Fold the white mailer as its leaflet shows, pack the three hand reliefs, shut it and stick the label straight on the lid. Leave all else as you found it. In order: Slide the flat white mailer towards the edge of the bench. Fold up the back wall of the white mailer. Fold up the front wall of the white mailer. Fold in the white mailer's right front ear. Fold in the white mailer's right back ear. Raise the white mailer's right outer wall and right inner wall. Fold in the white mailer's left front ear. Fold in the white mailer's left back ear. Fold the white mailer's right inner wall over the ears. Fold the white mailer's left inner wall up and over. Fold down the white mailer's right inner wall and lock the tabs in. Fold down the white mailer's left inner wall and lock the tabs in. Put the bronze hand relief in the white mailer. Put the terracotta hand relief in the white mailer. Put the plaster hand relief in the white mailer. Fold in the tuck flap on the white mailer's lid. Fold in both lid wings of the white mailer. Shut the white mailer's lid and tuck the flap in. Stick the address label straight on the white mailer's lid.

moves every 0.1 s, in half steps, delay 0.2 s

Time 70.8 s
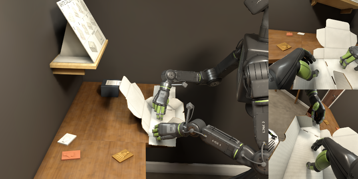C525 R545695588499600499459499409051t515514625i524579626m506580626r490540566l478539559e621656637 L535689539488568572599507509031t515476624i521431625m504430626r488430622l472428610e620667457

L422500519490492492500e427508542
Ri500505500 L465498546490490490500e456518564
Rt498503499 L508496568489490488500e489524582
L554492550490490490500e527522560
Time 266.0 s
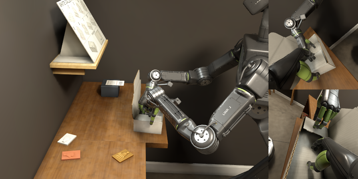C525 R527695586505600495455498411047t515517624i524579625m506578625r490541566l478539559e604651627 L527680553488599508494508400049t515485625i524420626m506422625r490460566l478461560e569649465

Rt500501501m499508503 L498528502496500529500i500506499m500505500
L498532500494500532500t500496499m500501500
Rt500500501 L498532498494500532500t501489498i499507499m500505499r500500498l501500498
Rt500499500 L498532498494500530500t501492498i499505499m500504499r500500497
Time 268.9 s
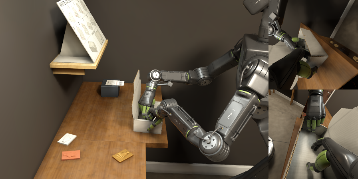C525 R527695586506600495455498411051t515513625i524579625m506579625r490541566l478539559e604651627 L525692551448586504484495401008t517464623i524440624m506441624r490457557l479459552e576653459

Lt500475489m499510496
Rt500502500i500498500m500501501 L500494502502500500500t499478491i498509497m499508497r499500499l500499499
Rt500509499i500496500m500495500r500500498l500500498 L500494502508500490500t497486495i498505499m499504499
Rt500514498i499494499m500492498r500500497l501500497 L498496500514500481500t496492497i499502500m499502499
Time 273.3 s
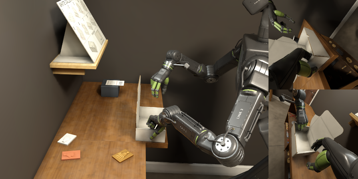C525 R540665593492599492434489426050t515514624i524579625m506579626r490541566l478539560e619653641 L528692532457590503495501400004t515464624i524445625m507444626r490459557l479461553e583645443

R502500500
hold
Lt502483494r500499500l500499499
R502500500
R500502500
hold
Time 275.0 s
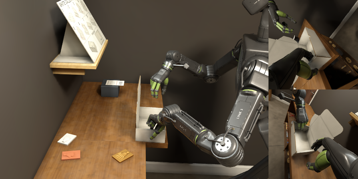C525 R539665593493599492433489426050t515514624i524579625m506579626r490541566l478539560e619653641 L527689531458591502496501400035t515479624i525429625m507430625r490458558l478460553e582644442

L512456498507486492500r500500502l500500502
L519452494508480488500r500500502
L521454493509476486500r500500502
L513470495506484491500r500500502l501500502
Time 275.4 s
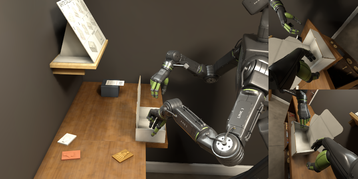C525 R539665593493599492433489426050t515514624i524579625m506579626r490541566l478539560e619653641 L529680531461592503503504400046t515484624i524423625m506422625r490459562l478461557e582642440

L506490499501494496500r500500502
hold
Lr500500501
hold
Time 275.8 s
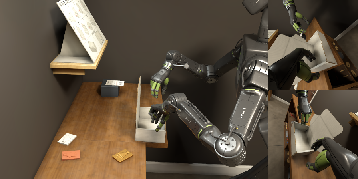C525 R539665593493599492433489426050t515514624i524579625m506579626r490541566l478539560e619653641 L531675530467594502514507401046t515484624i524423625m506422625r490459565l479461559e583641439

hold
L504496501
L506494501
hold
hold
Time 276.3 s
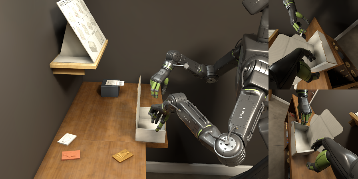C525 R539665593493599492433489426050t515514624i524579625m506579626r490541566l478539560e619653641 L532675530467594502513507401046t515484624i524423625m506422625r490459566l479461559e583641439

hold
Lt500502501i499496501m500504499
Lt500510502i497487502m499519489
Lt500520500i495480500m499528474
Lt501523498i495481498m500528459
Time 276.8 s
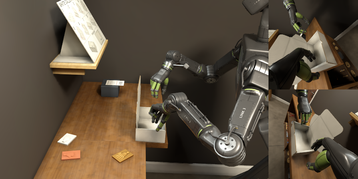C525 R539665593493599492433489426050t515514624i524579625m506579626r490541566l478539560e619653641 L532675530467594502513507401049t515487625i523418627m506429622r490459566l479461559e583641439

Lt500518497i494484497m502514463
Lt500510498m501505481
Lm500502493
Lm500500496
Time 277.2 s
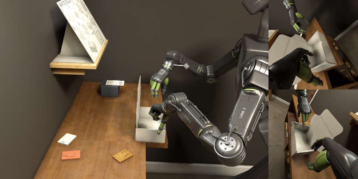C525 R539665593493599492433489426050t515514624i524579625m506579626r490541566l478539560e619653641 L532675530467594502513507401070t515511623i516395624m506456578r490459566l479461559e583641439

hold
hold
hold
hold
hold
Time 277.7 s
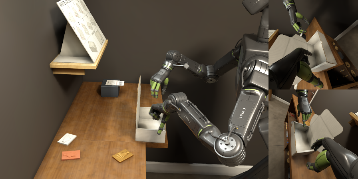C525 R539665593493599492433489426050t515514624i524579625m506579626r490541566l478539560e619653641 L532675530467594502513507401072t515512623i515394624m506456574r490459566l479461559e583641439

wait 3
R506500540498528502500 L496480460t500489501i500512502
R509502580499556504500 L487470417502498500500t500484501i500518498
R512502596499566506500e564518513 L467492394503494497500t500486499i500516496
R512502594499566506500 L444526389503488493500t500491495i500506496
R509504592499566506500 L423544398504480489500t500495494i500502497
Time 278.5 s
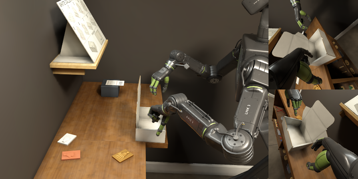C525 R540666607488599495413487453051t515514624i524579625m506579626r490541566l478539560e629655644 L528672515468595503516508402048t515497624i515412622m506456574r490459566l479461559e587628428

R506504595499566506500 L413552416505476485500t500496501i500504500
R506502595499566506500 L415550457504470481500t500502502i500501499
R507502592499566506500 L422542496506462478500t500498498i500501500
R509502592499566506500 L422538529508450470500t499500496i500498499
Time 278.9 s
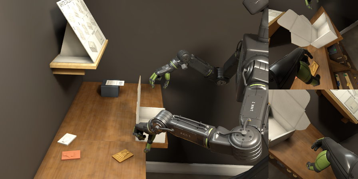C525 R541667628483598501402482501051t515514624i524579625m506579626r490541566l478539560e638659644 L510683497479598501534509406042t515493622i515416620m506456574r490459566l479461559e586629430

R510502586499560506500 L426532544511444465500t499500497
R507502554500538502500 L455518536508462478500t500501499
R504500518
L503496503
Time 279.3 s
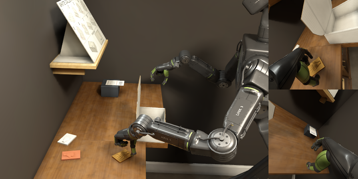C525 R542668645481598508411480541051t515514624i524579625m506579626r490541566l478539560e640661640 L496691503499600504565504424043t514492619i515414619m506456574r490459566l479461559e575640444

hold
hold
hold
R498500502 L500498502
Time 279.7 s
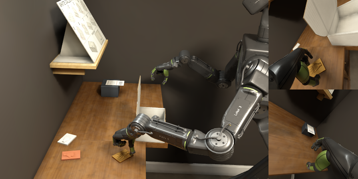C525 R542668645481598509411479541051t515514624i524579625m506579626r490541566l478539560e640661640 L496691503499600504566504425043t515492618i515414619m506456574r490459566l479461559e575640444

L500498502
hold
hold
R502498500 L500522498
L497544495500498500500
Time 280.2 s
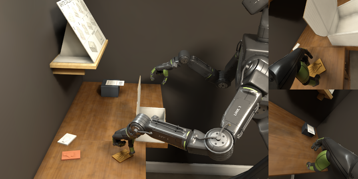C525 R542668645481598509411480541051t515514624i524579625m506579626r490541566l478539560e639661640 L496691504499600504566504425043t515492618i515414619m506456574r490459566l479461559e575640445

L497540497
L500522498
L504518501
L504520501
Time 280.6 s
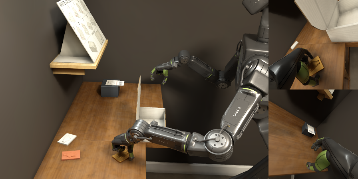C525 R542668645481598509411480541051t515514624i524579625m506579626r490541566l478539560e639661640 L495697503499600504566504425043t516493618i515414619m506456574r490459566l479461559e575642447

hold
L502520500
hold
hold
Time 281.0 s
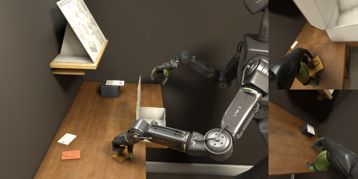C525 R542668645481598509411479541051t515514624i524579625m506579626r490541566l478539560e639661640 L495697503499600503566503425043t515493618i515414619m506456574r490459566l479461559e575642447

L504526499t499497497i500505493
L504532499t500494493
L504534501t500494492i500504492
L502530502t500494493i500499502
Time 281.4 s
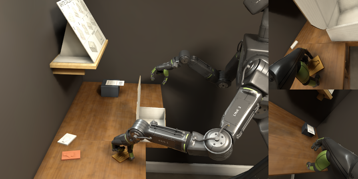C525 R542668645481598509411479541051t515514624i524579625m506579626r490541566l478539560e639661640 L495698503499600502567502425039t515491614i515417614m506456574r490459566l479461559e575643448

L502522502t501495496i500498504
Lt500498500i500502500
L506518501t500495500i500504499m500500498r500500499l500500499
Li500505498m500500497r500500497l500500497
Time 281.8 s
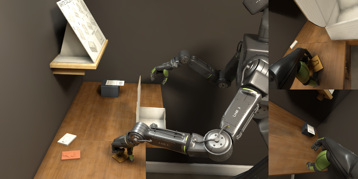C525 R542668645481598509411479541051t515514624i524579625m506579626r490541566l478539560e639661640 L494700503498600505566505425033t516486608i516419612m506456574r490459566l479461559e576643448

Lm500500497
Lm500500497r500500497
Lt500494500i501508499m500500497r500500497l501499498
L504512501t501488499i502514498m500500497l501499498
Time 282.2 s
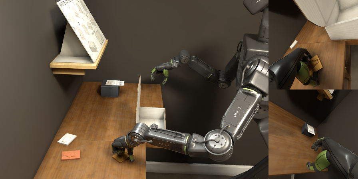C525 R542668645481598509411479541051t515514624i524579625m506579626r490541566l478539560e639661640 L495700503498600504566504425033t516485607i515419611m506456570r490459562l478461556e576643448

L504510501t501482497i503520495m500500497r500500497l501499498
L504502501t501481496i503521494m500500497l500500498
L506494499t502481496m500500497r500499497l500500498
L504484499m500500497l500500498
L504474499
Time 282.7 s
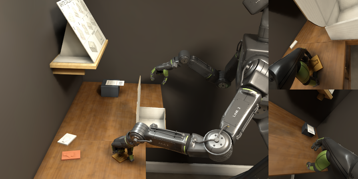C525 R542668645482598509411480541051t515514624i524579625m506579626r490541566l478539560e639661640 L495700503499600504566504425032t515484608i515420611m506456566r490459559l479460554e576643448

L502464500m500499498r500499498l500499499
L500452502
L500442502
L502444500
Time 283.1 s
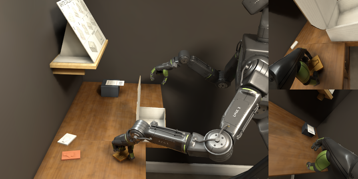C525 R542668645482598509411480541051t515514624i524579625m506579626r490541566l478539560e639661640 L495695503499600504566504425031t517484608i515420611m506455563r490458557l478459552e575641446

L502464500
L500484500
hold
L502496502
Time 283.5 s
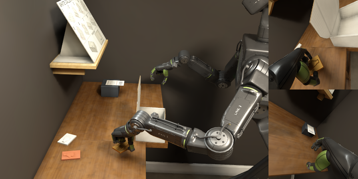C525 R542668645481598509411480541051t515514624i524579625m506579626r490541566l478539560e639661640 L495687503499600504566504425031t517484608i515420611m506455563r490458556l478459552e575638444

L513496501498498500500
L557494498498480500500t499482494r499499500l500499499
L605492494498460500500
L629490499500452500500
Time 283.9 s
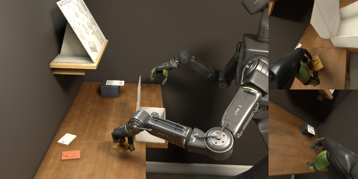C525 R541668645482598509411480541051t515514624i524579625m506579626r490541566l478539560e639661640 L497687503499600503568503427031t517484608i515420611m506455563r490458556l478459551e578638440

L625486512500450500500e568506465
L608482526500452498500
L569472538500458498500
L536456556500468498500
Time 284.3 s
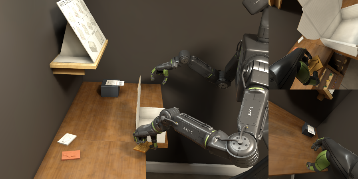C525 R542668645481598509411479541051t515514624i524579625m506579626r490541566l478539560e639661640 L523685504498600502589503455031t516483608i515419612m506455563r489457556l478458551e593638431

L518432584500476498500
L513424608500482498500
L512448626500486500500
L513478640498488500500
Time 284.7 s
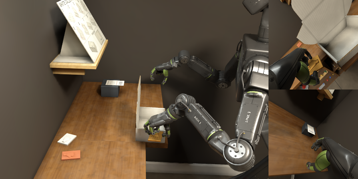C525 R541668645482598509411480541051t515514624i524579625m506579626r490541566l478539560e639661640 L531674518497600502597503477031t516483608i515419612m506455563r489457556l478458551e584652449

L512494653498490498500
L508496656500490500500
L505498642500492500500
L503502612500494500500
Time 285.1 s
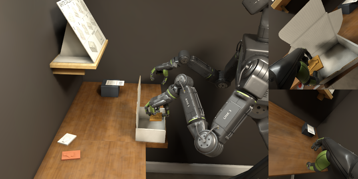C525 R542668645482598509411480541051t515514624i524579625m506579626r490541566l478539560e639661640 L532670550498600501599502487031t516483608i515419612m506455563r489457556l478458551e573659485

L498516566e496494556
L489542527e504502511
L485586505e521518483
L485616499e530524475
